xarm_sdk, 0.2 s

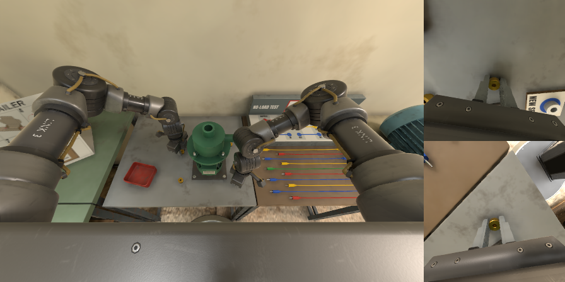R 350 -122 17, 0 0 -100, -88 48 0, 22. L 510 163 16, 0 0 -100, 91 -40 0, 22. Base. Head 0 55. Camera 122 0 667, 57 0 -82, 0 -100 0
right.set_servo_cartesian([350.2, -122.4, 16.5, -179.8, 0.0, -118.8])
right.set_gripper_position(171)
left.set_servo_cartesian([510.5, 162.5, 16.0, 179.8, 0.1, 66.2])
left.set_gripper_position(172)
base.move(0.0, 0.0, 0.0)
head.move(-0.1, 55.0)

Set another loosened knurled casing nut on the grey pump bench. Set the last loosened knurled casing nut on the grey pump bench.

right.set_servo_cartesian([350.3, -122.3, 15.4, -179.9, 0.0, -118.8])
right.set_gripper_position(256)
left.set_servo_cartesian([510.6, 162.6, 14.8, 179.9, 0.2, 66.1])
left.set_gripper_position(481)
